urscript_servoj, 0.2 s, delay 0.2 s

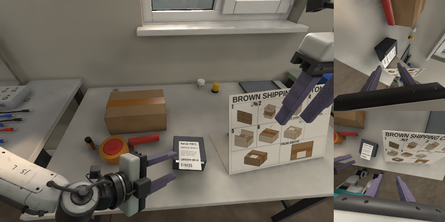R joints 123 59 -98 110 113 -104 -134, 390 -280 338, -1 0 -100, 10 -99 0, 50. L joints 86 39 -128 137 -14 -49 35, 382 -14 135, 55 -67 -50, 64 -4 76, 58. Torso joints 381. Base. Head 0 43. Camera 153 0 575, 73 0 -68, 0 -100 0
servoj([2.1424, 1.0311, -1.7031, 1.9148, 1.9754, -1.8144, -2.3322]) # right
rq_move(156) # right
servoj([1.4997, 0.6793, -2.2290, 2.3838, -0.2421, -0.8571, 0.6109]) # left
rq_move(140) # left
set_torso([0.381])
set_base([0.000, 0.000, 0.0000])
set_head([-0.0002, 0.7496])

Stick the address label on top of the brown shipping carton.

servoj([2.1419, 1.0308, -1.7033, 1.9137, 1.9751, -1.8143, -2.3332]) # right
servoj([1.4873, 0.6653, -2.2220, 2.3560, -0.2445, -0.8475, 0.6159]) # left
